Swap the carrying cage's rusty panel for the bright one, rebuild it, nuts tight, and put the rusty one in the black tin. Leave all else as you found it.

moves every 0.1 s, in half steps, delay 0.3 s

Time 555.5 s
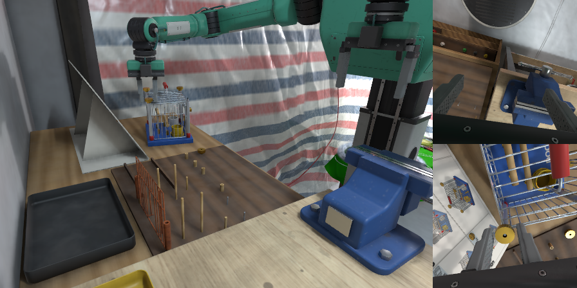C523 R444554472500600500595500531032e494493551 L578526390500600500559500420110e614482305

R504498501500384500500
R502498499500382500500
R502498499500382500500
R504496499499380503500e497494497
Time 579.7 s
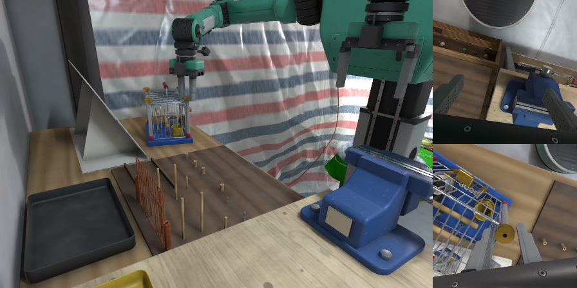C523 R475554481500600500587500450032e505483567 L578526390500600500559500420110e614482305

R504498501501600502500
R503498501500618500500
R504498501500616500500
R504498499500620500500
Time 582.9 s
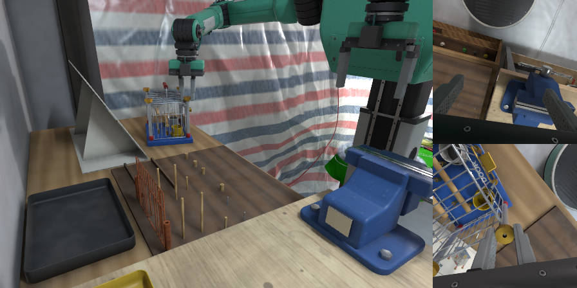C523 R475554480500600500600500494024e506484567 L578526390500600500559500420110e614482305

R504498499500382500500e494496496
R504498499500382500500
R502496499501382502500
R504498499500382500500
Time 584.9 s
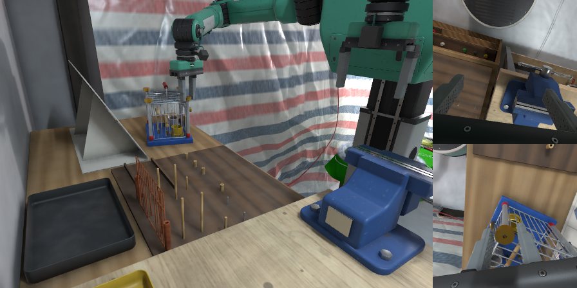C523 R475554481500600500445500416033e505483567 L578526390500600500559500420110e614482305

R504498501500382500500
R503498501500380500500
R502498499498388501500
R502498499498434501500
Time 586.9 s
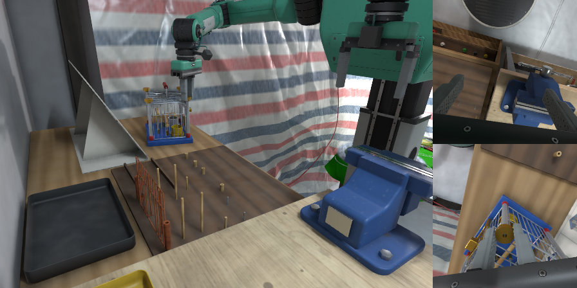C523 R475554481500600500440500420024e506483567 L578526390500600500559500420110e614482305

R504498499500618500500
R502498499500620500500
R501498497500618500500
R501498497500618500500
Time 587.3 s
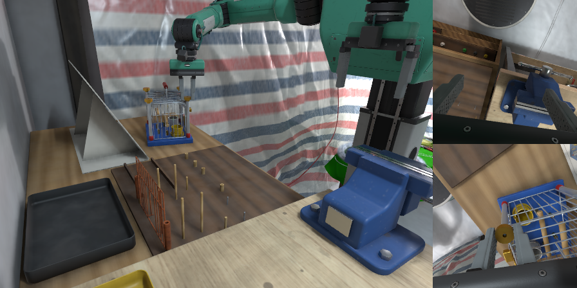C523 R475554481499600500400499497024e506483567 L578526390500600500559500420110e614482305

R502498499500616500500
R502498499500616500500
R502498499500618500500
R502498499500620500500
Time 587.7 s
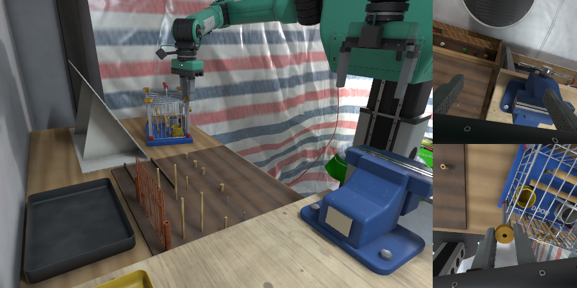C523 R475554481500600501436499577024e505483567 L578526390500600500559500420110e614482305

R502498499500620500500
R502498499500618500500e497498499
R502498499500618500500
R502498499500618500500
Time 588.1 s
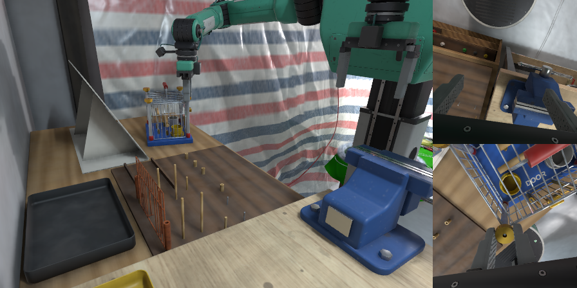C523 R475554481500600500520500598024e506484567 L578526390500600500559500420110e614482305

R503498501500618500500
R503498501500610500500
R503498501500570500500
R503498501500524500500
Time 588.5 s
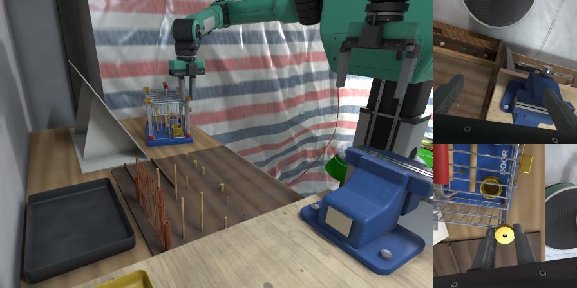C523 R475554480500600500589500546024e506483567 L578526390500600500559500420110e614482305

hold
hold
R503498501500450500510
R503498501500400500508
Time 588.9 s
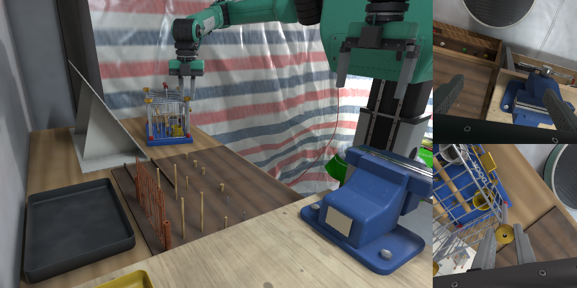C523 R475554480500600500600500495024e506484567 L578526390500600500559500420110e614482305

R503498501500382500500
R502498499500380500500e494496496
R504498499501380502500
R504496499501382502500
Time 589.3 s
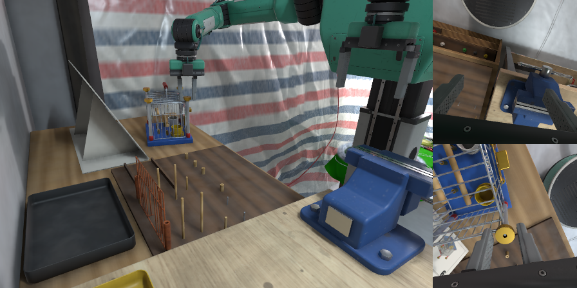C523 R475554481500600500595500530032e506484567 L578526390500600500559500420110e614482305

R504498501500384500500
R502498499500382500500
R502498499500382500500
R504498499500380500500
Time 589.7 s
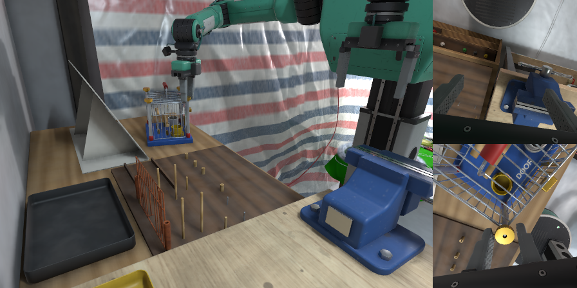C523 R475554481500600501535500594032e505483567 L578526390500600500559500420110e614482305

R504498499498380501500
R502498499498380501500
R503496501500382500500
R503498501500384500500
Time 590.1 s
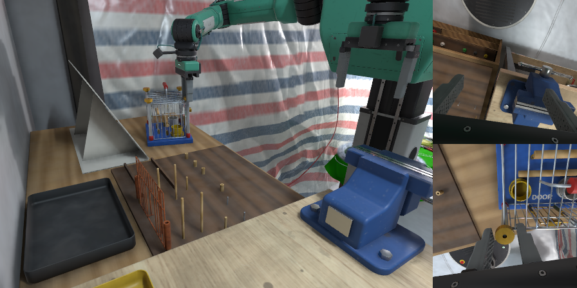C523 R475555481500600501449499586032e505483567 L578526390500600500559500420110e614482305

R504498499500382500500
R504498499500382500500e496494499
R502498499500382500500
R502496499500382500500
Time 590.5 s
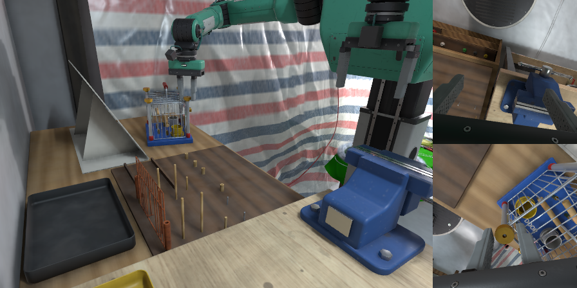C523 R475554481500600500401500514032e506483567 L578526390500600500559500420110e614482305

R504498501500380500500
R503498501498382501500
R502498499498382501500
R504498499500384500500
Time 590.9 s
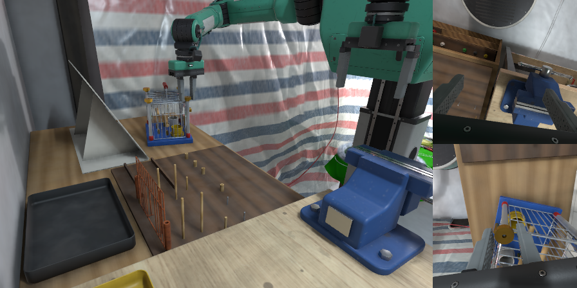C523 R475554481500600501428500431032e505483567 L578526390500600500559500420110e614482305

R504498499500382500500
R502498499500382500500
R502496499501382502500
R503496501501388502500
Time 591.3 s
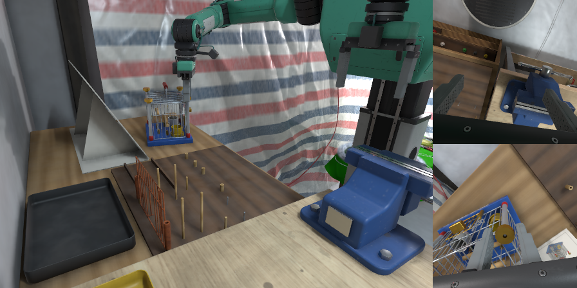C523 R475555481500600500509500400032e505483567 L578526390500600500559500420110e614482305

R504498501500434500500
R504498499500478500500
R502498499
hold
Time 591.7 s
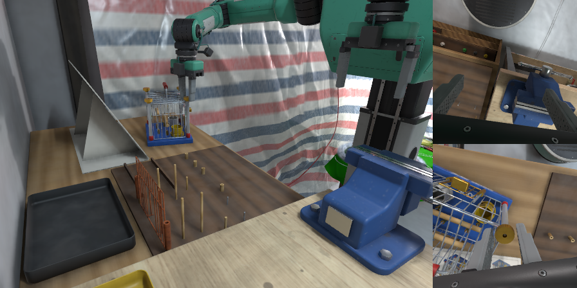C523 R475554481500600500582500443032e506483567 L578526390500600500559500420110e614482305

R503498501500508500484
R504498501500550500500
R502498499500596500500e494494496
R502498499500614500500
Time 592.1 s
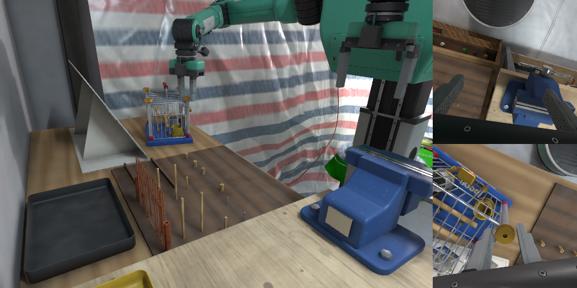C523 R475554481500600500588500452032e506483567 L578526390500600500559500420110e614482305

R502498499500616500500
R502498499500618500500
R502498499500618500500
R502498499500620500500
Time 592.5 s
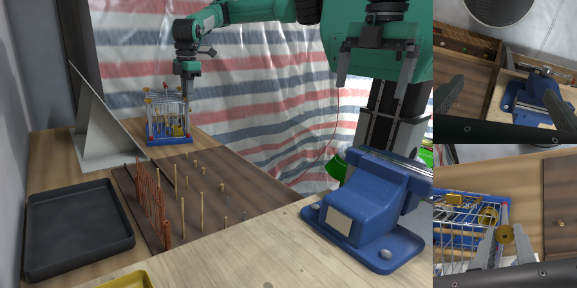C523 R475554481500600500545500411024e505482567 L578526390500600500559500420110e614482305

R502498499502620499500
R502498499502618499500
R502498499500616500500
R502498499500618500500
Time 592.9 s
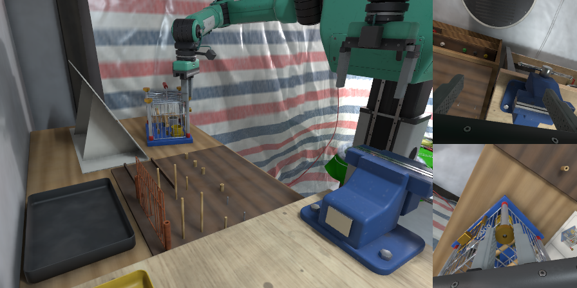C523 R475555481500600500459500409024e506483567 L578526390500600500559500420110e614482305

R502498499500620500500
R502498499500618500500
R502498499500618500500
R502498499500616500500
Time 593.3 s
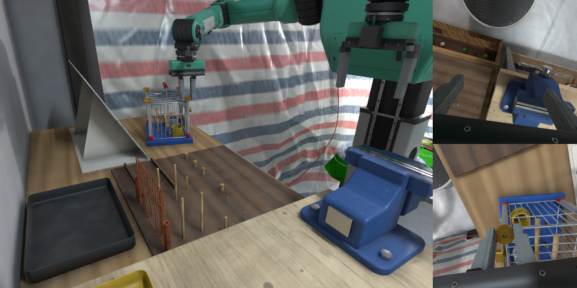C523 R475555481500600500403500475024e505483567 L578526390500600500559500420110e614482305

R502498499500618500500e495494498
R504498499500620500500
R502498499500620500500
R504498499500618500500
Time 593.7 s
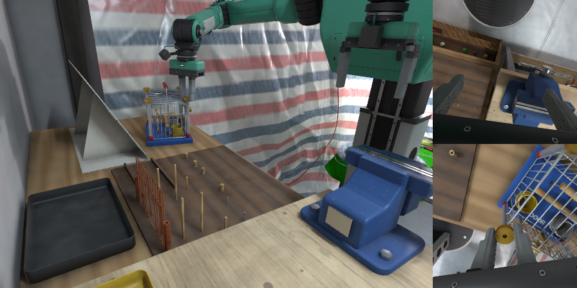C523 R475555481500600500420500560024e506484567 L578526390500600500559500420110e614482305

R504498499500618500500
R504498499500618500500
R504498499500618500500
R502498499500618500500
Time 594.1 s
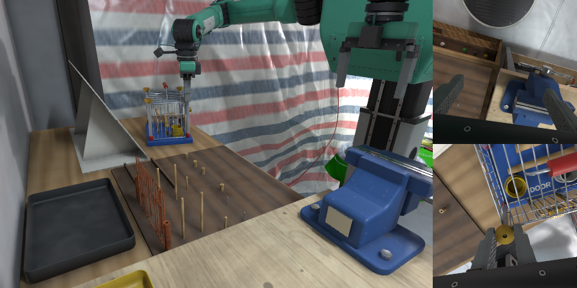C523 R475555481499600500497500600024e505483567 L578526390500600500559500420110e614482305

R502498499499618498500
R502498499500620500500
R503498501500610500500
R502498499500568500500
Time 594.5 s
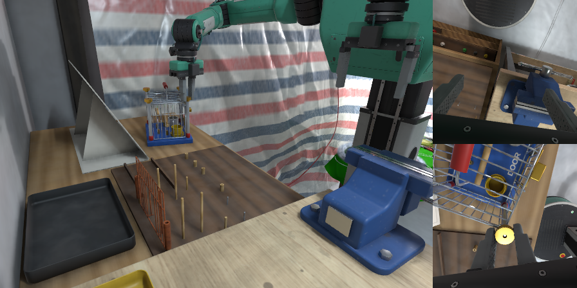C523 R475555481499600500576500565024e505483567 L578526390500600500559500420110e614482305

R504498499500524500500
hold
hold
R504498499500452500510
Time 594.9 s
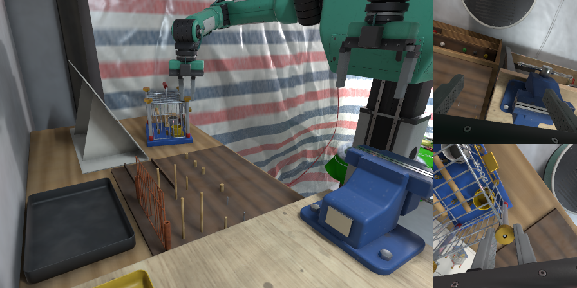C523 R475555481500600500600500496024e506484567 L578526390500600500559500420110e614482305

R502498499500402500508
R503498501500384500500
R503496501500386500500e497496499
R504496501500386500500
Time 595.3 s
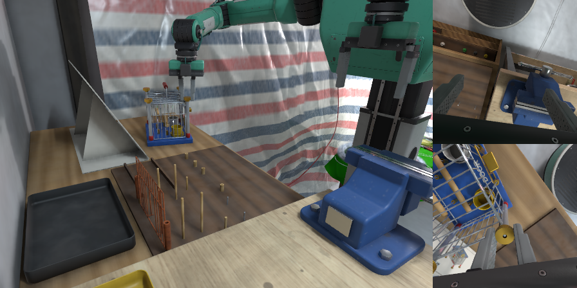C523 R475555481500600500600500508030e506484567 L578526390500600500559500420110e614482305

R504498499500386500500
R504500499500386500500
R502498499498386501500
R502496499498384501500
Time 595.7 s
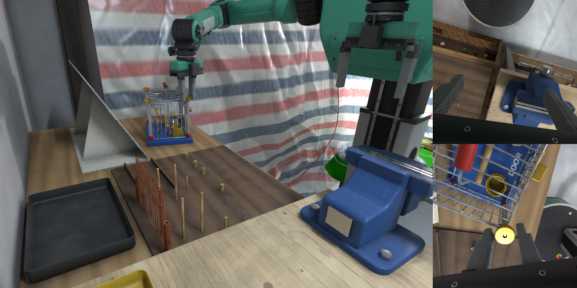C523 R475554481500600500557500582032e505483567 L578526390500600500559500420110e614482305

R503496501501384502500
R503498501501386502500
R504498499500384500500e495494498
R504498499500384500500
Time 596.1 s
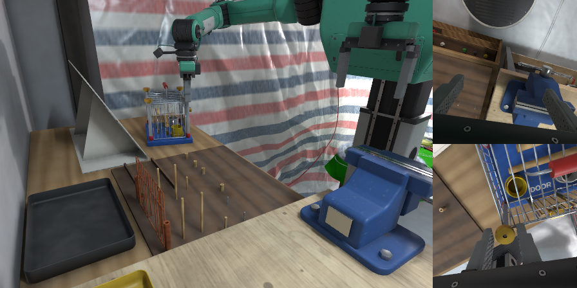C523 R475555481500600500474500597032e506484567 L578526390500600500559500420110e614482305

R502496499500386500500
R503498501500386500500
R502498499500384500500
R504498499500386500500
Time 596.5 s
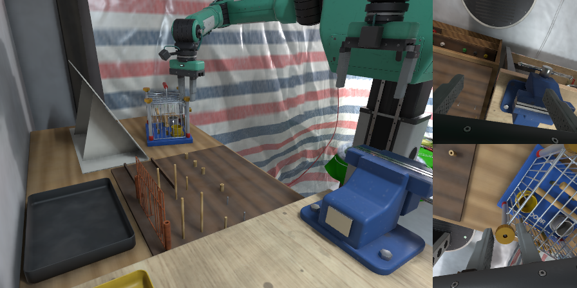C523 R475555481500600500409499541032e505483567 L578526390500600500559500420110e614482305

R504498499500392500500
R503498501500434500500
R503498501500478500500
hold
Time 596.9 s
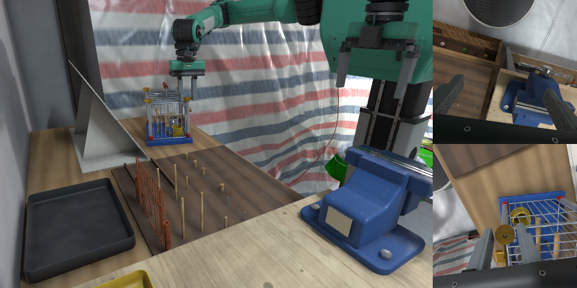C523 R475555481500600501410500457032e505483567 L578526390500600500559500420110e614482305

hold
R502498499500548500484
R502498499500598500500
R504498499500614500500
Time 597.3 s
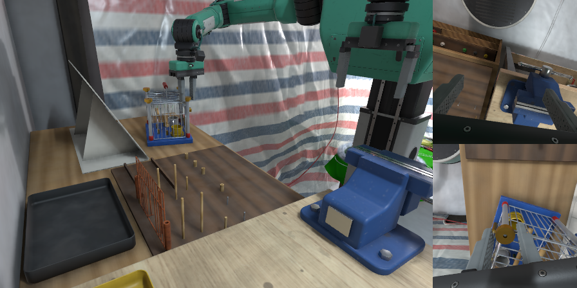C523 R475555481500600500426500433032e505483567 L578526390500600500559500420110e614482305

R504498499500614500500
R504498499500616500500
R504498499500616500500
R504498499500616500500e497498499
